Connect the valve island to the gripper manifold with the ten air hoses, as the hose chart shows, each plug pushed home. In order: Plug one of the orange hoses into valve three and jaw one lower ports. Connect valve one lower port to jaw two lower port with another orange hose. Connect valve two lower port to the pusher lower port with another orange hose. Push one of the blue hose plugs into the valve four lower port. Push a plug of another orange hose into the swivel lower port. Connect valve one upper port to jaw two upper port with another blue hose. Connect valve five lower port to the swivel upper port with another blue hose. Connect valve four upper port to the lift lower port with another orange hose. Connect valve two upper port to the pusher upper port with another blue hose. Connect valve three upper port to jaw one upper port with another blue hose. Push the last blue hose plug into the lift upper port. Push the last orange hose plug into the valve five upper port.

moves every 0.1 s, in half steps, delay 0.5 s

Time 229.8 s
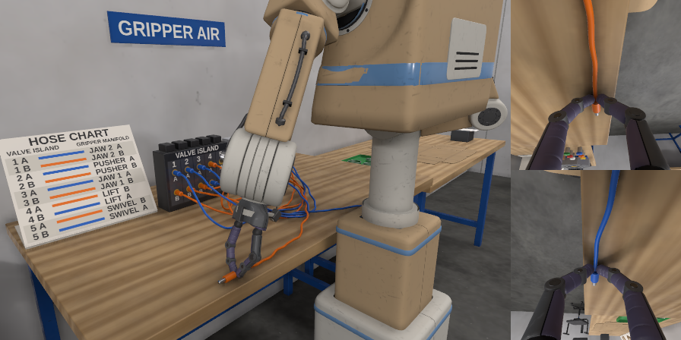C516 R614599530526593527429500571002t500489647i500508647e662530499 L484599413473593475568500426002t500509647i500491648e495530362

R437464534504456500500 L465464555498546504500
R433470538506450497500 L461472558498552504500
R437476536504450498500 L465478553500550504500
R439478534504450500500 L467478551500552504500
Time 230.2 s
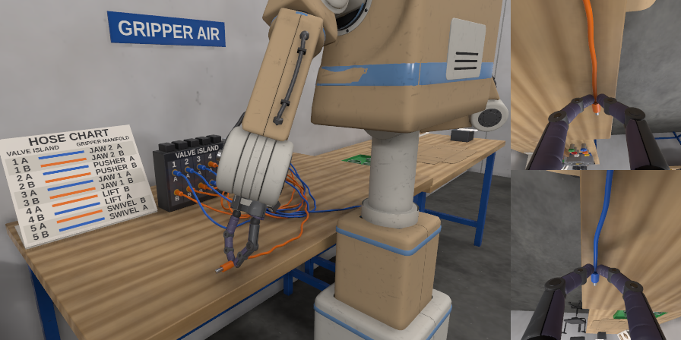C516 R612592531525593528426499567002t500489647i500508647e662531497 L483592416472593477564500423002t500509647i500490648e494530362

R441478532504450500500 L468478549500552504500
R439476534504448500500 L468478549500550504500
R433474538504448500500 L463476556500552504500
R429474541502454500500 L459476560500548504500
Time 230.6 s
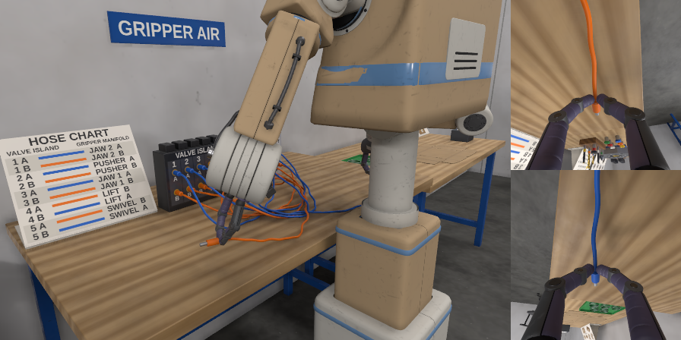C516 R598585539515592537408499540002t500489647i500508647e655534501 L475586428463592487535500406002t500509647i500490648e491531367

R427474541502460500500 L456474564500544504500
R435476536502476500500 L459474560500528504500
R448480529502490502500 L468478549
R473488515502498502500 L482486528
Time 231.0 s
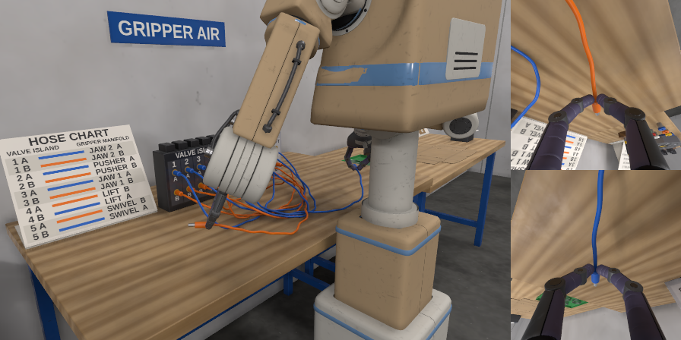C516 R584581547501591542400499503002t500489647i500508647e648536504 L467581439459591501498500400002t500509647i500490648e489531370

R492494505
hold
hold
hold
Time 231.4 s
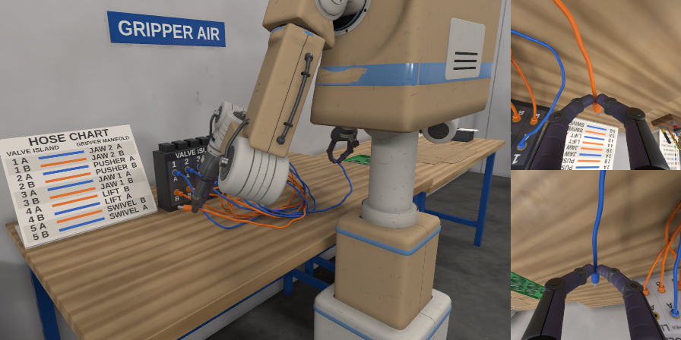C516 R569576555491590542402500480002t500490647i500508647e635540505 L458577453459590512472500404002t500509647i500490648e494536378

hold
B500496500
B500486500
B500477500
